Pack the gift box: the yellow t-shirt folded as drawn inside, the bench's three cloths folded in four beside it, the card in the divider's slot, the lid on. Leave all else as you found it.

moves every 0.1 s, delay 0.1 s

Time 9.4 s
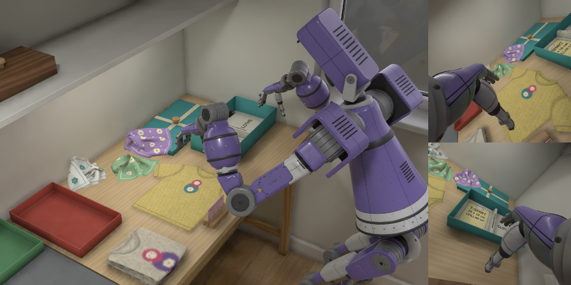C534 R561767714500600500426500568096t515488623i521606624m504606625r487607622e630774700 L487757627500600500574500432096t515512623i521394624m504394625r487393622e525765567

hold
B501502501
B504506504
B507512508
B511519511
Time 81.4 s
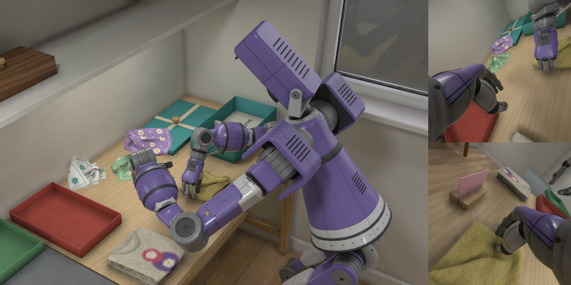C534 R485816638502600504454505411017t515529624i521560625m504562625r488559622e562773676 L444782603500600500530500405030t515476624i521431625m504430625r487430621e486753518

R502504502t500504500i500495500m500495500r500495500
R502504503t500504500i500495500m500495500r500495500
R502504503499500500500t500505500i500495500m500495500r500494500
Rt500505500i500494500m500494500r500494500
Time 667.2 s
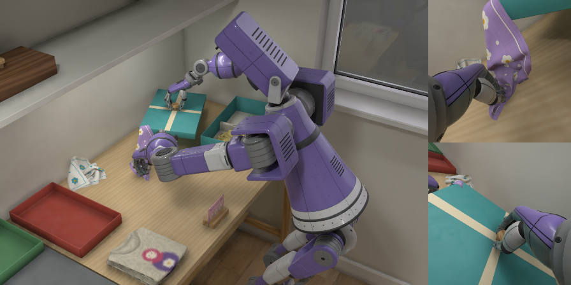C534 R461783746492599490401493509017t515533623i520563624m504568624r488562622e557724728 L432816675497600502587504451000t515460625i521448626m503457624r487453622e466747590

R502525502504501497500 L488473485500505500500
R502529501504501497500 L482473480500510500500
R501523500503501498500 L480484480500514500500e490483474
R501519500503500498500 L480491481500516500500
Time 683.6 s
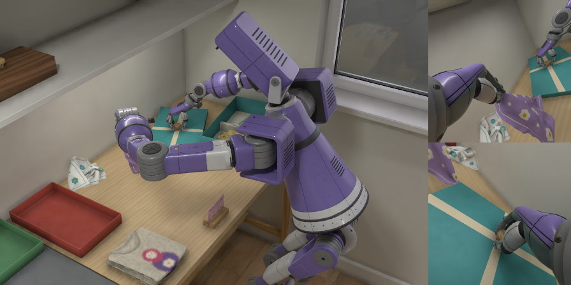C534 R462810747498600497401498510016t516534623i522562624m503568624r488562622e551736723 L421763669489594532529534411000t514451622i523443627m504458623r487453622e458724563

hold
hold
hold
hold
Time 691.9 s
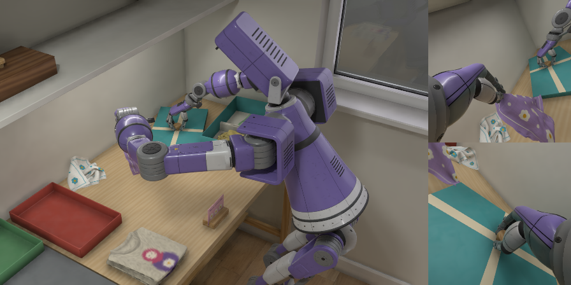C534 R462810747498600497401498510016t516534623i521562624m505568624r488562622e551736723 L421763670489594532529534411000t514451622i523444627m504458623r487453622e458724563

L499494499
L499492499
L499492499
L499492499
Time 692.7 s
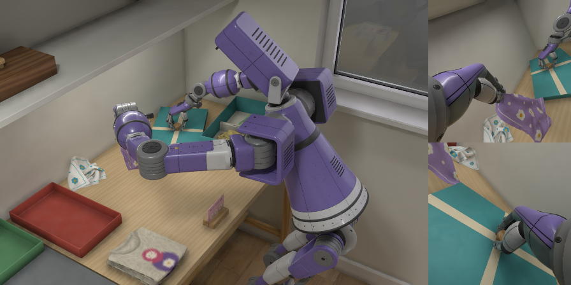C534 R462810747498600497401498510016t516534623i521562624m505568624r488562622e551736723 L420758668489594532529534411000t514451622i523443627m504458623r487453622e458722562

L499493499
L499495499
hold
hold
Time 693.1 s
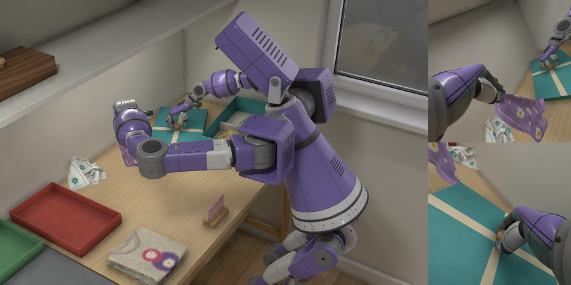C534 R462810747498600497401498510016t516534623i521562624m505568624r488562622e551736723 L420755668489594532529534411000t514451622i523443627m504458623r487453622e458721561

hold
hold
Rt502522492i499485494m500488495
hold
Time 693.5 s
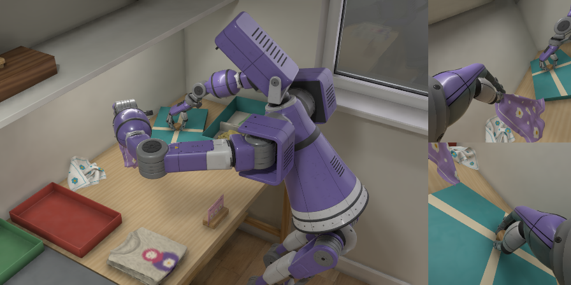C534 R462810747498600497401498510016t516534623i521562624m505568624r488562622e551736723 L420755668489594532529534411000t514451622i523443627m504458623r487453622e458721561

hold
hold
hold
hold
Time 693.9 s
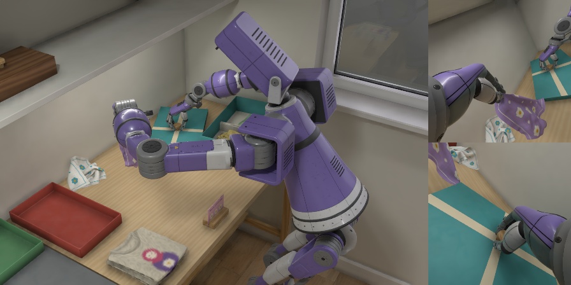C534 R462810747498600497401498510016t516534623i521562624m505568624r488562622e551736723 L420755668489594532529534411000t514451622i523443627m504458623r487453622e458721561

hold
hold
hold
hold
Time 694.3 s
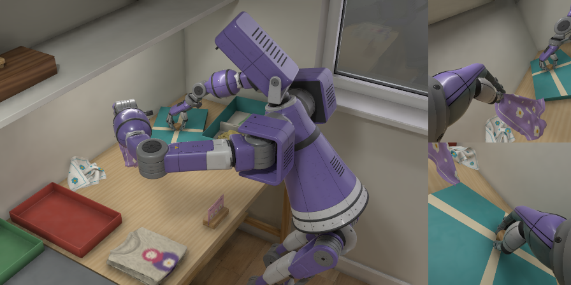C534 R462810747498600497401498510016t516534623i521562624m505568624r488562622e551736723 L420755668489594532529534411000t514451622i523443627m504458623r487453622e458721561

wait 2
L500498500
L500496500
L499494500
L499494500
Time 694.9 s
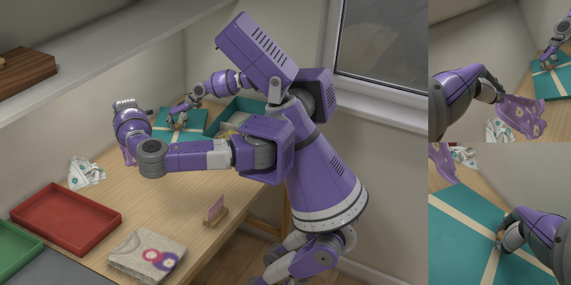C534 R462810747498600497401498510016t516534623i521562624m505568624r488562622e551736723 L420754668489594532529534411000t514451622i523443627m504458623r487453622e458720561

L499493499
L499492499
L499493499
hold
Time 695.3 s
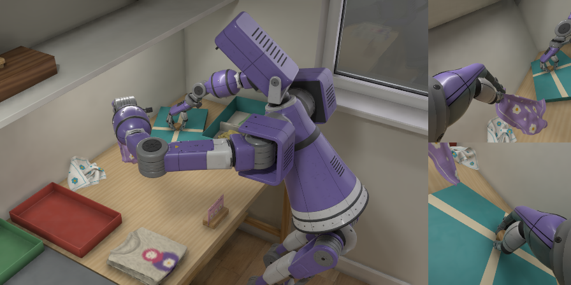C534 R462810747498600497401498510016t516534623i521562624m505568624r488562622e551736723 L420751667489594532529534411000t514451622i523443627m504458623r487453622e458719561

L500498500
hold
hold
hold
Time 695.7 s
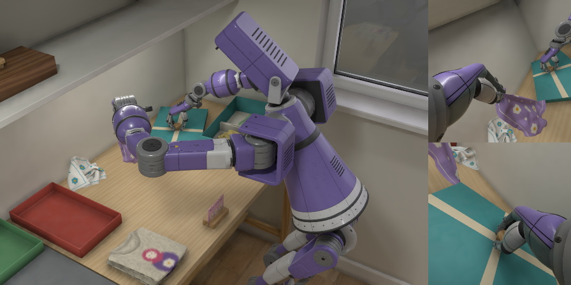C534 R462810747498600497401498510016t516534623i521562624m505568624r488562622e551736723 L420751667489594532529534411000t514451622i523443627m504458623r487453622e458719561

hold
hold
hold
hold
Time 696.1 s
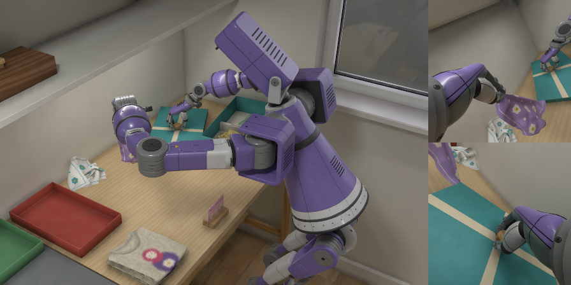C534 R462810747498600497401498510016t516534623i521562624m505568624r488562622e551736723 L420751667489594532529534411000t514451622i523443627m504458623r487453622e458719561

hold
hold
hold
hold
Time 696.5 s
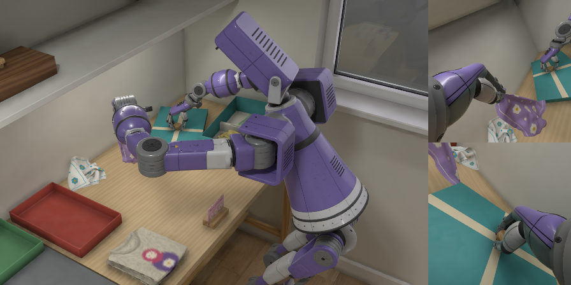C534 R462810747498600497401498510016t516534623i521562624m505568624r488562622e551736723 L420751667489594532529534411000t514451622i523443627m504458623r487453622e458719561

hold
hold
hold
hold
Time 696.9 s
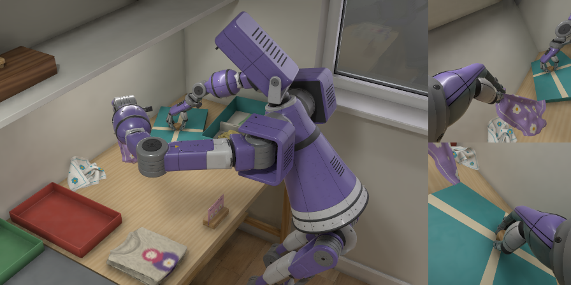C534 R462810747498600497401498510016t516534623i521562624m505568624r488562622e551736723 L420751667489594532529534411000t514451622i523443627m504458623r487453622e458719561

hold
Rt503522492
L500498500
L500497501
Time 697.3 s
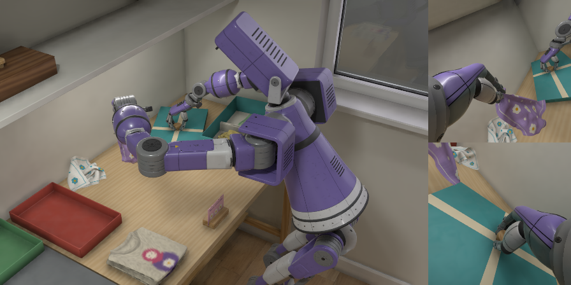C534 R462810747498600497401498510016t516534623i521562624m505567624r488562622e551736723 L420751667489594532529534411000t514451622i523443627m504458623r487453622e458719561

L499495501
L499494501
L500493501
L500493501
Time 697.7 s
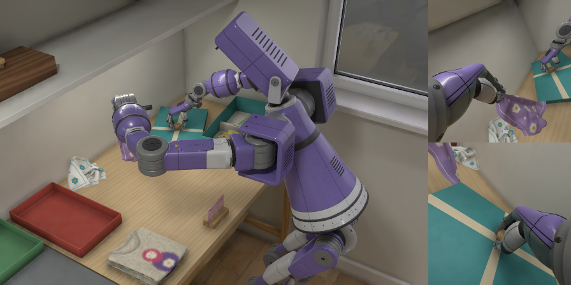C534 R462810747498600497401498510016t516534623i521562624m505567624r488562622e551736723 L420749668489594532529534411000t514451622i523443627m504458623r487453622e458718562

L500494500
L499495500
hold
hold
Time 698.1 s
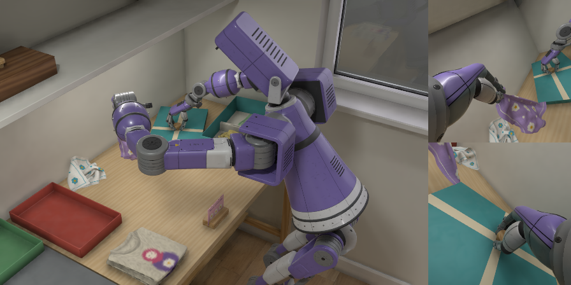C534 R462810747498600497401498510016t516534623i521561624m505567624r488562622e551736723 L420747668489594532529534411000t514451622i523443627m504458623r487453622e458718562

hold
hold
hold
hold
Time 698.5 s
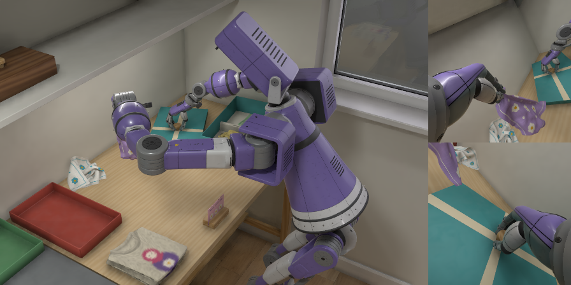C534 R462810747498600497400498510016t516534623i521562624m505567624r488562622e551736723 L420747668489594532529534411000t514451622i523443627m504458623r487453622e458718562

hold
hold
hold
hold
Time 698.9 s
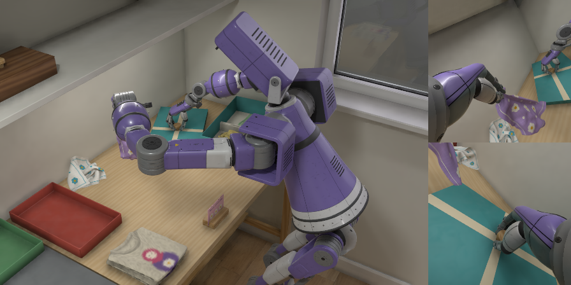C534 R462810747498600497400498510016t516534623i521562624m505567624r488562622e551736723 L420747668489594532529534411000t514451622i523443627m504458623r487453622e458718562

hold
hold
hold
hold
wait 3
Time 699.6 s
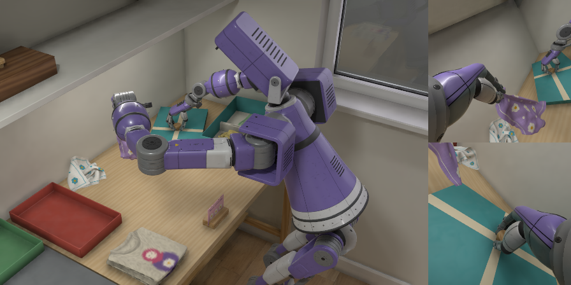C534 R462810747498600497400498510016t516534623i521562624m505567624r488562622e551736723 L420747668489594532529534411000t514451622i523443627m504458623r487453622e458718562

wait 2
L500498500
R501506500 L500496500e500495500
R501507500 L500495500e500494500
L500494499
